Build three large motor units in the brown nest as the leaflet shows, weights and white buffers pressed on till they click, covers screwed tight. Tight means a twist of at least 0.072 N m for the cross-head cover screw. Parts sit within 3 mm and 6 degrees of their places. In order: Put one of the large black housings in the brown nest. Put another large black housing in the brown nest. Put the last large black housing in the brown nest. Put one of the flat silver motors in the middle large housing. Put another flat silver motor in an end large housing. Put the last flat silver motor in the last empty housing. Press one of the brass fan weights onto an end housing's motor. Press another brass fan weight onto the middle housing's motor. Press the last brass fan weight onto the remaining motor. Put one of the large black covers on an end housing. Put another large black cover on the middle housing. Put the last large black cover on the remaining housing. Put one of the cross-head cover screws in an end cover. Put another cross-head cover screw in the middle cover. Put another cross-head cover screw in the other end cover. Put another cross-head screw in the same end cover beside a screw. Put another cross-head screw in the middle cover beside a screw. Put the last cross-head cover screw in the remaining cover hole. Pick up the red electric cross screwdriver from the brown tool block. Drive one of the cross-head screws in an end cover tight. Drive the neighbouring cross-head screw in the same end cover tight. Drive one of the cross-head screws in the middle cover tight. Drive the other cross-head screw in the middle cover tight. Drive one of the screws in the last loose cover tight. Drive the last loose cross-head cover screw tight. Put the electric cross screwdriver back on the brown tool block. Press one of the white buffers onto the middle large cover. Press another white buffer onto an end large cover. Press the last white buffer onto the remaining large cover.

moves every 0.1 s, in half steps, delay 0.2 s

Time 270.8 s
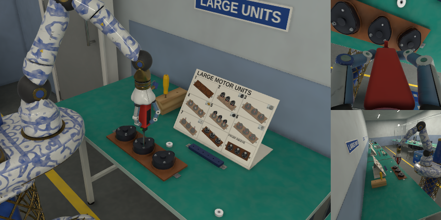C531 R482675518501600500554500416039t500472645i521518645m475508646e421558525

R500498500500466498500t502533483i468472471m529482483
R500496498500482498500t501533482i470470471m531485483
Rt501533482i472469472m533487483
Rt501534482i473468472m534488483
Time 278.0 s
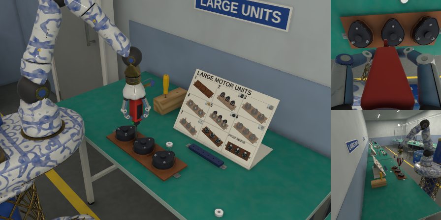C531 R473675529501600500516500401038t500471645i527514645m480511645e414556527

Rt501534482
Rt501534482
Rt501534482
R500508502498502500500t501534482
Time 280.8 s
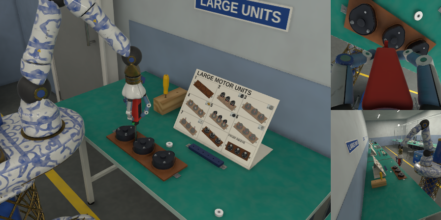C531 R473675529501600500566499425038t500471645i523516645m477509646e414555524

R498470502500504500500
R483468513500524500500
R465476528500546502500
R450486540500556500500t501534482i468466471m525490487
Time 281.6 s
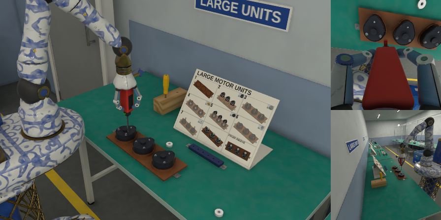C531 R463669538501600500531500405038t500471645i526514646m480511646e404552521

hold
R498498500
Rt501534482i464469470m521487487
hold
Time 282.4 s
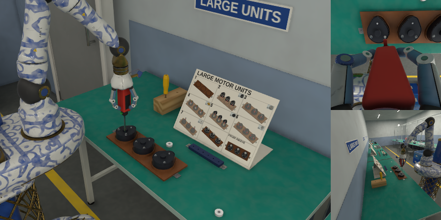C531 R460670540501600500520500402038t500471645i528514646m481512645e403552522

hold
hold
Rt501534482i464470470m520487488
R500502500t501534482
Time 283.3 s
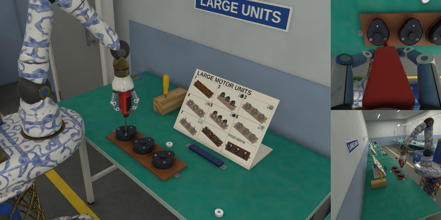C531 R461674542501600500520500402038t500471645i528514646m481512645e405553525

Rt501534482
R498508498t501534482m519487489
Rt501534482
Rt501534482
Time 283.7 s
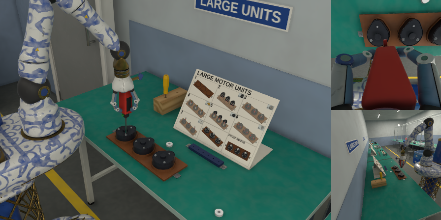C531 R461674542502600500519500402038t500471645i528514646m481512645e406553525

Rt501534482
Rt501534482m519486489
Rt501534482i463471470
R500506498500502500500t501534482
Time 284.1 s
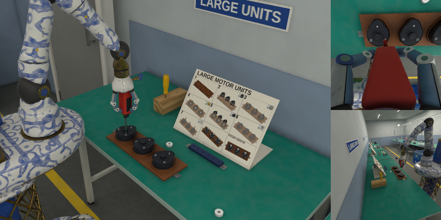C531 R461674542502600500519500402038t500471645i528514646m481512645e406553525

R500508498t501534482
Rt501534482
Rt501534482
Rt501534482
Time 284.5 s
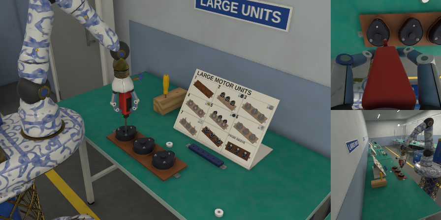C531 R461674541502600501518500402038t500471645i527514646m481511645e406553525

Rt501534482
Rt501534482
R500508500t501534482
Rt501534482m519486489
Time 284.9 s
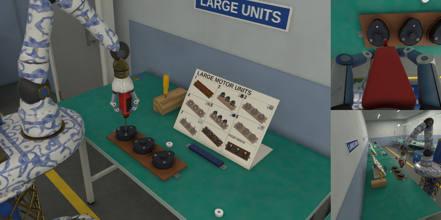C531 R461674541502600501518500402038t500471645i527514646m481511645e406553525

R500508500498502500500t501534482
Rt501534482
Rt501534482
Rt501534482
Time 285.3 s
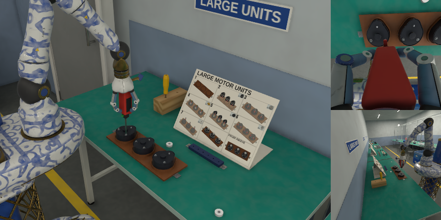C531 R461675542502600500518500402038t500471645i527514646m481511645e406553525

Rt501534482
R498508498t501534482
Rt501534482
R500508500500502500500t501534482
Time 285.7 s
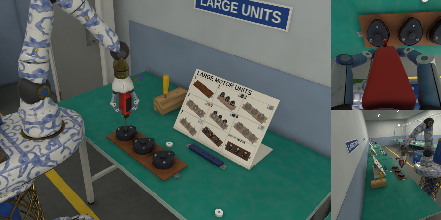C531 R461675542502600500518500402038t500471645i527514646m481511645e406553525

Rt501534482
Rt501534482
Rt502534482
Rt502534482
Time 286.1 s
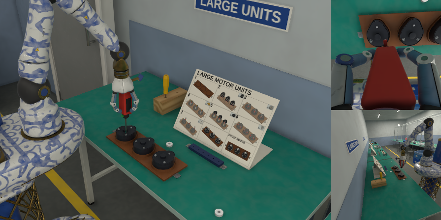C531 R461675542502600501517500401038t500471645i527514646m481511645e406553525

Rt502534482
Rt502534482
Rt502534482
Rt502534482
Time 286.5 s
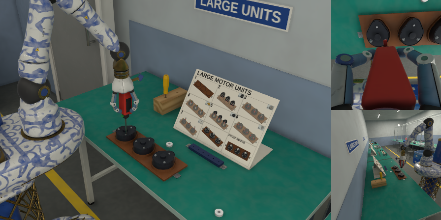C531 R461675542502600500517500401038t500471645i527514646m481511645e406553525

Rt502534482
R500506498t502534482
Rt502534482
Rt502534482
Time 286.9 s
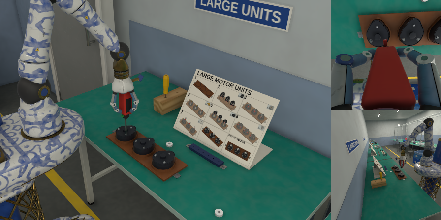C531 R461675542502600500517500401038t500471645i527514646m481511645e406553526

Rt502534482
Rt502534482
R500498500500500500500t502533482m518485489
Rt502533482
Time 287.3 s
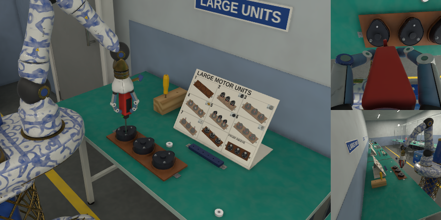C531 R461675542502600500517500402038t500471645i528514646m481512645e406553526

Rt502533482
Rt502534482
Rt502534482
Rt502534482
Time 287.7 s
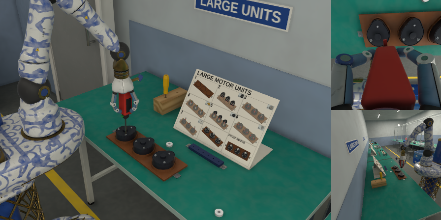C531 R461675542502600500518500402038t500471645i528514646m481511645e406553525

R502498500500496500500t502534482i463471470
R502498500500486500500t502534482
R500498500500484498500t502534482
R500496500500490498500t502534482
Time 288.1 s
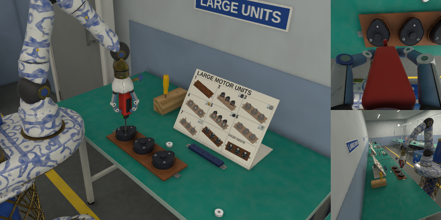C531 R461675542501600500519500402038t500471645i527514646m480511645e406553525

R498486500500496500500t502534482
R498470502500500502500t502533482i463471469
R483466513500504504500t502533482
R458472532500506502500t502533482
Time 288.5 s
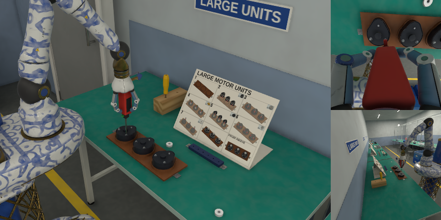C531 R461674542502600500527500404038t500471645i527514646m480511645e405553524

R448484542500508500500t502534482i464470470m520486488
R456496534500508500500t501534482
R475502521t501534482m520487488
R490502510t501534482
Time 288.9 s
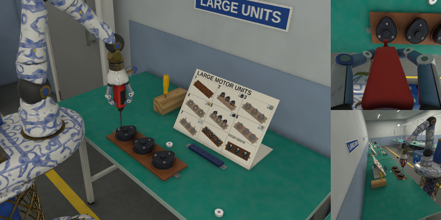C531 R454669547501600500523500403038t500471645i526515645m479510646e400551520

Rt501534482
Rt501533482
Rt501533482
Rt501534482
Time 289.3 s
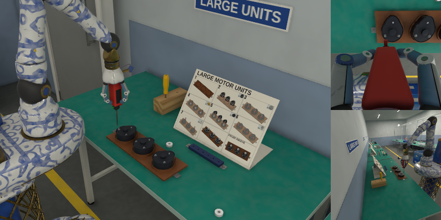C531 R450669550501600500521500402038t500471645i526515645m479511646e399551520

Rt501534482
Rt501534482
Rt501533482
Rt501533482m521488488
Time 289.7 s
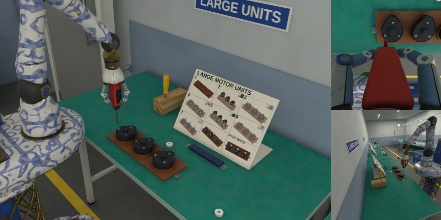C531 R451669550501600500521500402038t500471645i526515645m479511646e399551520

Rt501534482
Rt501533482
R502502502t501533482
R506508508t501533482
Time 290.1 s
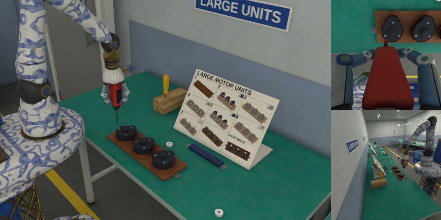C531 R451669550501600500521500402038t500471645i526515645m480511646e399551520

R508512510t501533482i465469470
R508512506t501533482
R504508504t501533482
Rt501533482
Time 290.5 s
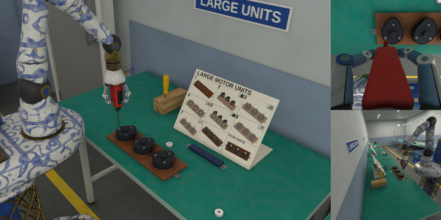C531 R452672552500600500521500402038t500471645i526515645m480511646e400552523

R500498500t501533482
Rt501533482
Rt501533482
Rt501533482
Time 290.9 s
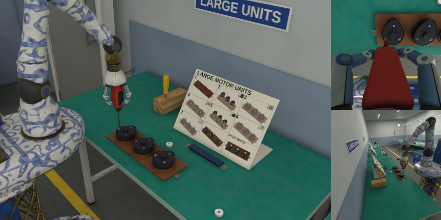C531 R452672552500600500521500402038t500471645i526515645m480511646e401552524

Rt501533482
R500500500t501533483i465469471
R500504500t501533483
R500506500500502500500t501533482
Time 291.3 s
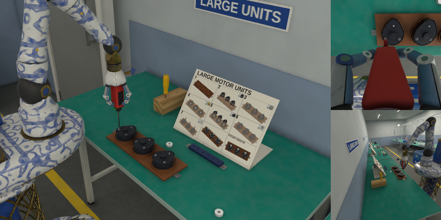C531 R452672552501600500521500402038t500471645i526515645m480511646e401552524

R500508500t501533482
R498508500t501533482
R498508500t501533483
R500510500t501533483m520488489
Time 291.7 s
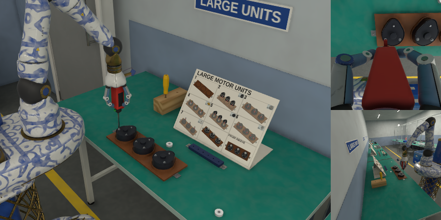C531 R452674552500600500520500402038t500471645i526515645m480511645e402553526

R500510498t501533482
Rt501533482i465469471
R498508498t501533482
Rt501533482
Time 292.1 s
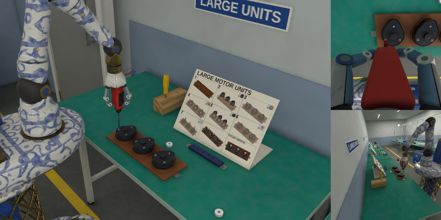C531 R452674552501600501520501402038t500471645i527514645m480511645e402553526

Rt501533482
R500508500498502500500t501533482
Rt501533482
Rt501533482
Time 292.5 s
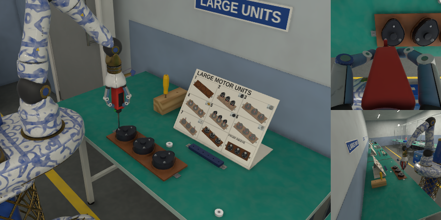C531 R452674552501600501520500402038t500471645i527514645m480511645e402553526

R498508498t501533482
Rt501533482
Rt501533482
R500508500t501533483
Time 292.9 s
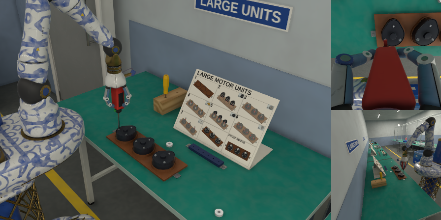C531 R452675552501600500519500402038t500471645i527514645m480511645e402553526

R500508500500502502500t501533482
Rt501533482
R498508498t501533482
Rt501533482m520488489
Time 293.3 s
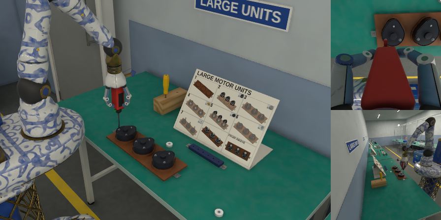C531 R452675552501600501519500402038t500471645i527514645m480511645e402553526

Rt501533482
R500508500t501533482
Rt501533482
Rt501533482
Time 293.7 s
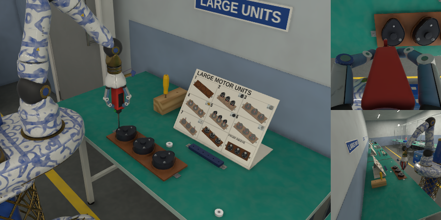C531 R452675552500600501518501402038t500471645i527514645m480511645e402553526

R498508498t501533482
Rt501533482
R498508500500502500500t501533482
Rt501533482
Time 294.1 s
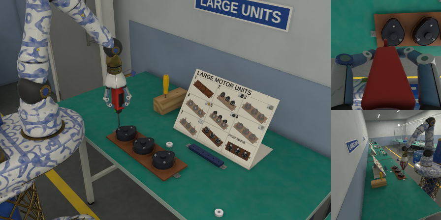C531 R452675552500600501518500402038t500471645i527514645m480511645e403553526

Rt501533482
Rt501533482
Rt501533482
R500508498t501533482
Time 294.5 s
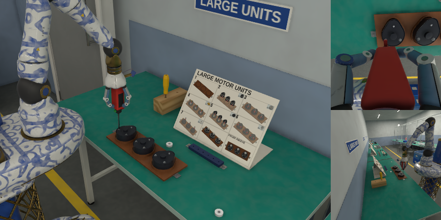C531 R452675552501600501517501402038t500471645i527514645m480511645e403553526

Rt501533482
R498508500t501533482
Rt501533483
Rt501533483m518486489
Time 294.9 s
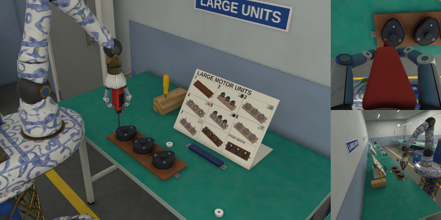C531 R452675552501600501518501402038t500472645i528514645m481512645e403553526

R500506500t502532483i461471471m516484490
R500506500498502500500t502532483i459473471m514482490
R502498502500502500500t502532484i456476471m510479491
Rt502532483i455477471m510478490
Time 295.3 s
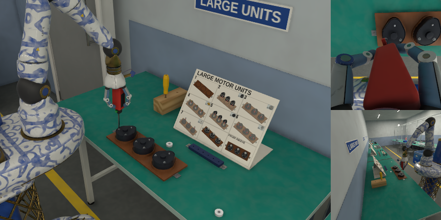C531 R451675552500600501519501402039t500473645i535509645m488516644e403553526

R502500500t502532483
Rt502532483i455478470m510477489
R502500500500504498500t502532484i454479471m510476489
R502500500500498498500t502532483
R502500500500478498500t502532483m510475488
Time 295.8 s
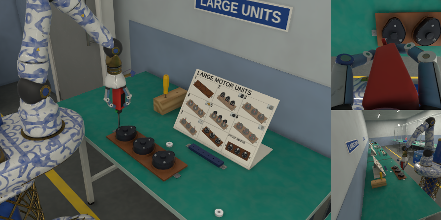C531 R452675552499600501520501402039t500472645i535509646m487515644e403553526

R502498500500460498500t502532483i454479470
R500498500500454498500t502532483i454478469
R500498500500452500500t502532483i455476467m514477487
R500498500500450500500t502532483m518479486
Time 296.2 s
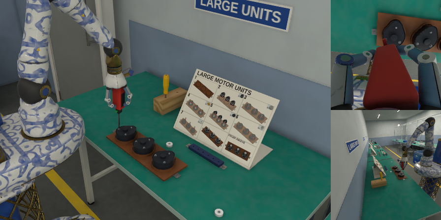C531 R452675552500600501537501407038t500472645i531513646m484513645e403553525

R500498500500458500500t502533483i461472468m521482486
R498498500500476500500t502533483i464469468m525486486
Rt501533483i467468469m527488486
Rt501533482i469467470m528490485
